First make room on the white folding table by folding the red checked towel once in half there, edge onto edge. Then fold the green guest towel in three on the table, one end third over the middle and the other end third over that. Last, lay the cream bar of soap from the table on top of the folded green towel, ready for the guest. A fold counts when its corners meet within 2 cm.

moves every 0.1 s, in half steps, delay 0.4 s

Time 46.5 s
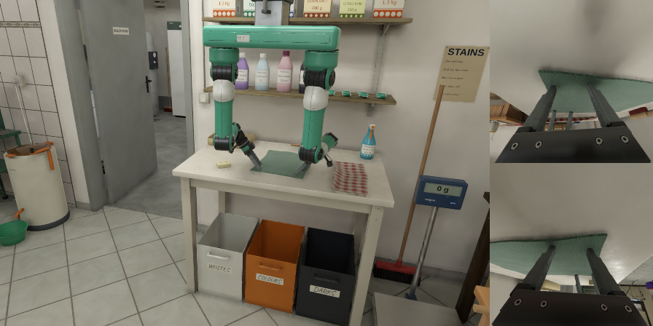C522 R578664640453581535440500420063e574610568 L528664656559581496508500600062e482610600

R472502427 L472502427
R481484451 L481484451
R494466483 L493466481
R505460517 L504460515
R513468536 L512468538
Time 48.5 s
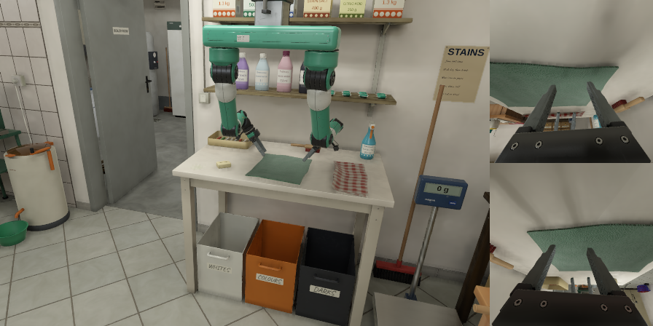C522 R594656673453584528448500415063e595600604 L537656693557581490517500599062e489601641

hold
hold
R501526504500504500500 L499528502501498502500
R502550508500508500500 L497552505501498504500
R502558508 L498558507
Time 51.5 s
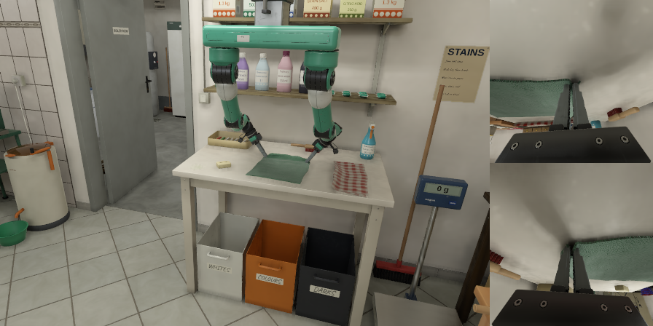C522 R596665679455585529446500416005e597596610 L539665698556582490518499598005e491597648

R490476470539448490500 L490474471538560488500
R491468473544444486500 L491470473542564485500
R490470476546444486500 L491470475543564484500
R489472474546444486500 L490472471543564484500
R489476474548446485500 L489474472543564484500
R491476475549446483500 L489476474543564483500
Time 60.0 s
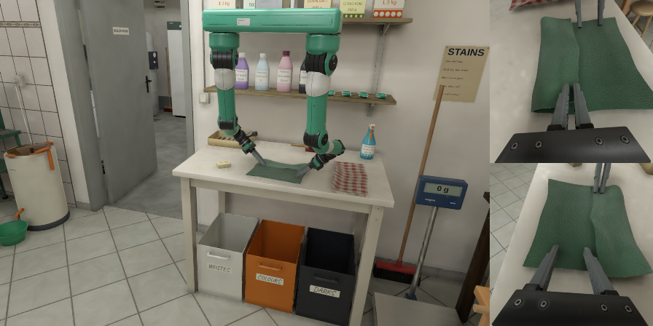C522 R573664631432569525534500594050e580596575 L534663664567570475465500406008e485593627

R499468498499500498500 L493462496
R500470494501498502504 L492466486499500498515
R501480481502498508500 L483474467499502496500
R505486470505496513509 L469480446496502493520
R507492455506496517500 L456484420495504489500
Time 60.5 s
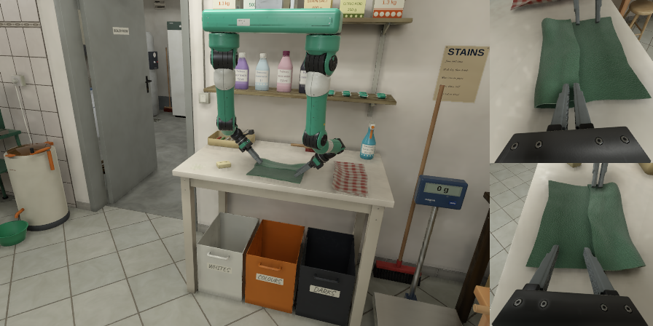C522 R573662631433570525535500594050e579597574 L530660664567570475465500406008e484594626

R507494447508494521504 L446488403495504487526
R507496438506492523500 L441492392495506487500
R505498441507492525500 L441496393495506487500
R503498458 L459498424496506491500
hold
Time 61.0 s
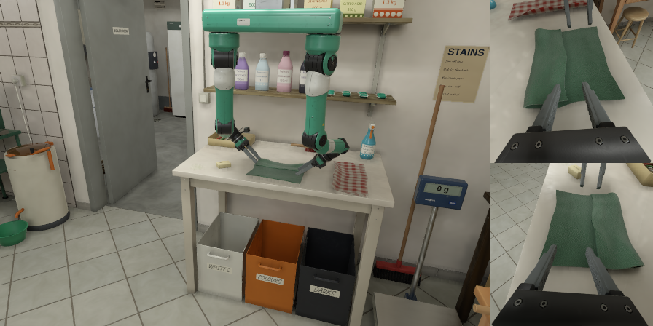C522 R574658624426562526533499595063e578597573 L523655652570566473464500407057e482596613

R500500494501498502500 L493500489
hold
hold
L500500500
R502500508499500498487 L504500507500500500486
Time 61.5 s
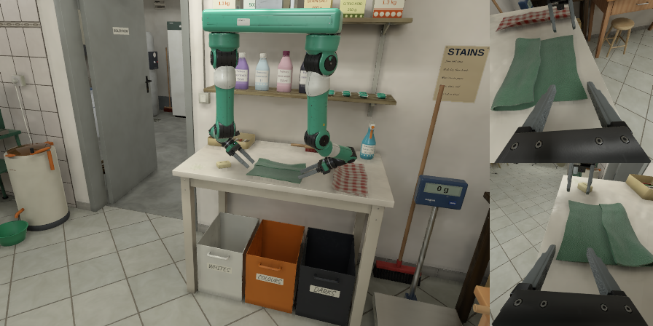C522 R575657616419553525530500596063e581596574 L515654638573561469461501408063e483597603

R506498546501500489500 L524502537504500501500
R513496590503500481475 L546504573509502504475
R515494620504500474500 L560506596514502505500
R515494620504502474496 L561508598514502507496
R510498594503502481500 L546514575512500505500
R508504562503502487500 L530520552509500502500
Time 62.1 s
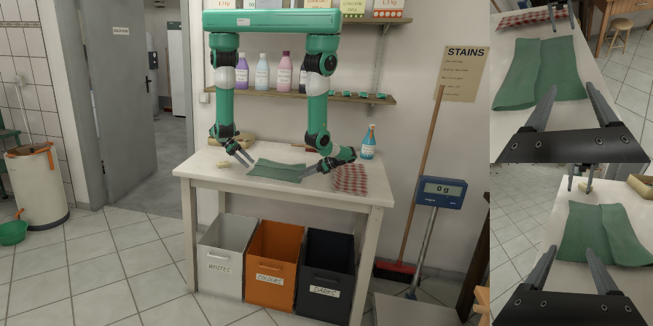C522 R575658617419554525529500596052e582596574 L516654639573561469461501408052e483597604

R506522531 L515532527
R503538512 L505542511502500499500
R501542504 L501542502
R500534500502500499503 L500532500501500502504
R501518502 L501518502
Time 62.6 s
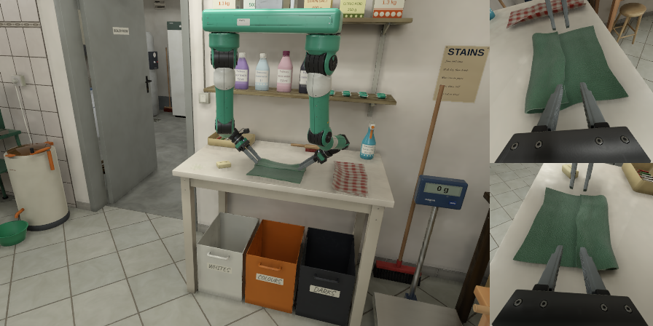C522 R578657640429566526528493596034e586595582 L527657657570566473459507409034e482595619

R502508501500500500505 L501508504501500502507
R503504503 L501504504
R503504503499500498504 L502504506500500500504
hold
R501502502 L502502506
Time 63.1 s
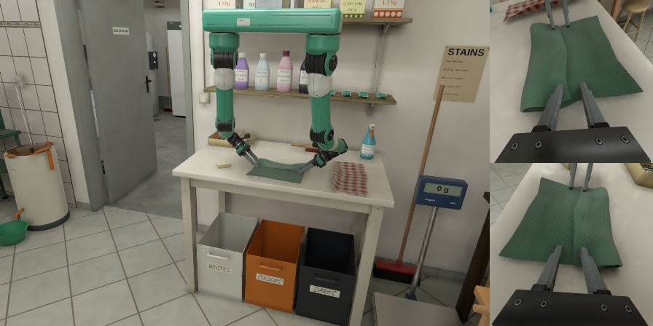C522 R578664641429566527528492596038e588594585 L527664658570566474459507409040e482595622

R501488502 L501488504
R500474500499500498504 L501472502502500501504
R498466486499500502500 L495464487500498500500
R493468467500500508508 L484462469498498499507
R487474433500502516500 L468468442493498496500
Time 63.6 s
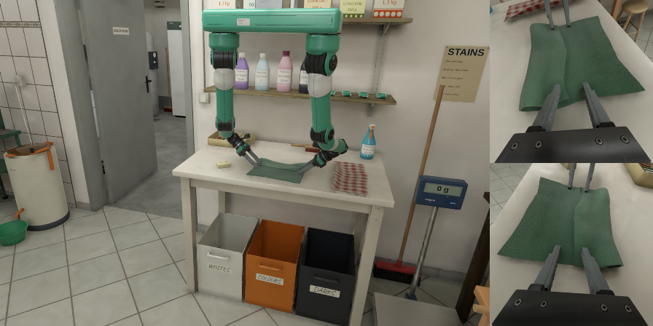C522 R578664641429566526528492596042e588594585 L527664659571566473459507409044e482594624

R481480406499500521509 L454472419488498495508
R478486384496500526500 L443480399486496493500
R477490382497500528500 L442486395486496495500
R482494416497500521500 L459492424489498497500
R490498455 L479496460
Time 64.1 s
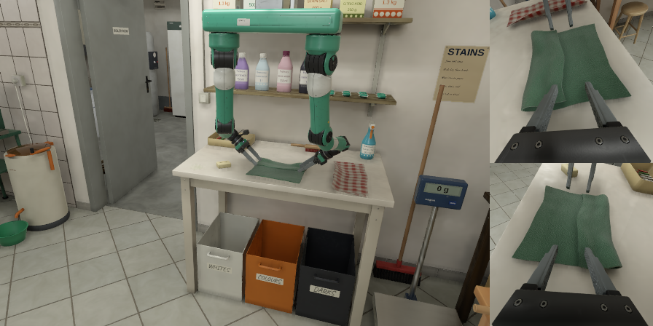C522 R577657635426562527529494595060e584596578 L524657653571565473460506409061e482596613

hold
hold
hold
R496522501 L500530500500500500500
R494542502501498502500 L499556502
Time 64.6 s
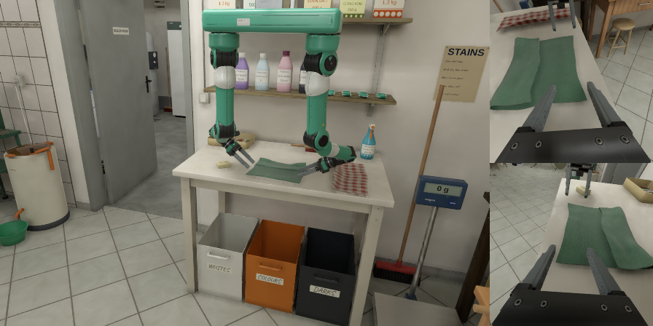C522 R573656617418551527531499595063e580596573 L515654637574561470462500407063e483597602

R494550500 L498562501
R498542499501500502500 L499548502
R499528498 L500528500
R500516500500500500488 L501516502501498502487
R502506506499500498500 L502506506
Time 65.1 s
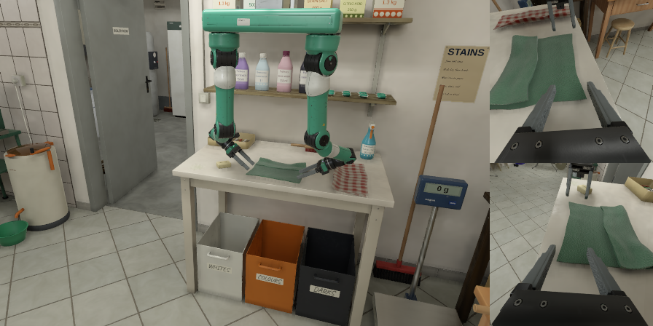C522 R573659616418551526530500595063e582596574 L515658637574560469462500408063e483597604

R503506510498500499490 L504504509501498502490
R506504515498500499490 L506504515
R504504514498500499490 L505504513501500502490
R505504517498500499490 L506504517501500502490
R504506514498500499490 L506504517501500502490
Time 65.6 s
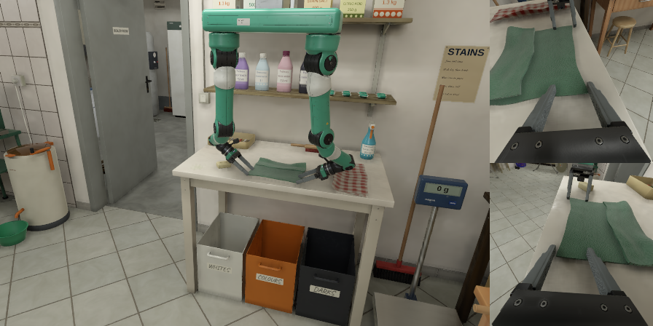C522 R573664616417549526529499596061e586596577 L515664638574560470462500407062e482596608

R505506517498502499490 L506504515501500502490
R507506519497502497490 L509504518501500502490
R507504519497502497490 L509504520501500502490
R506504515497500497490 L506504515501500502490
R506506515499500498490 L505504513502498501490
